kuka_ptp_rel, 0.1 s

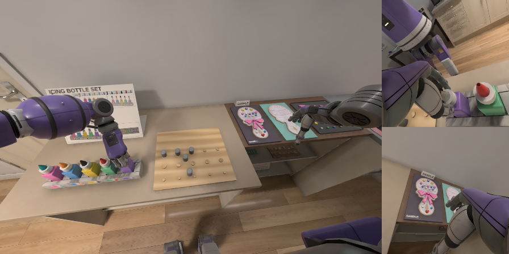R joints 110 104 -111 127 50 -64 62, 332 -450 1062, 0 0 -100, 88 -48 0, 96, tips 15 -12 123, 21 106 124, 4 106 125, -13 107 122. L joints 90 42 -110 77 120 -86 -133, 375 230 938, 0 -2 -100, 94 34 0, 26, tips 14 -25 125, 24 -67 125, 6 -65 126, -10 -43 56. Torso joints 536. Base. Camera 85 -12 1429, 65 -10 -75, -15 -99 0

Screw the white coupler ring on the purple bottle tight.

R: PTP_REL {A1 -0.05, A2 -0.10, A3 -0.10, A4 -0.08, A5 -0.04, A6 0.04, A7 0.06}
L: PTP_REL {A1 1.04, A2 -1.65, A3 -1.85, A4 0.56, A5 -1.93, A6 -1.31, A7 -4.96}
L: GRIP(11.1)
